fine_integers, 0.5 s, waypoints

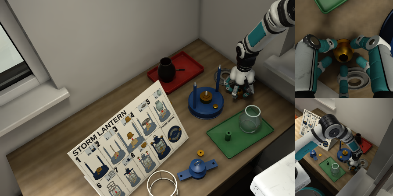R 571 -138 35, 0 0 -100, 99 13 0, 52, tips 0 -34 147, 32 -10 146, 20 28 147, -20 27 147, -32 -10 147. Base. Camera 8 520 1065, 58 -22 -78, -49 -86 -12
57131,-13804,3520,-20632,-23624,-32,5209,0,-3394,14673,3191,-1035,14645,2023,2766,14674,-2016,2730,14665,-3250,-1037,14707,0,0,0

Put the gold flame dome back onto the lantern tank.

57106,-13799,1971,-20647,-23638,-49,4764,0,-2994,14673,2891,-986,14645,1823,2466,14674,-1816,2479,14665,-2800,-887,14707,19,2,0
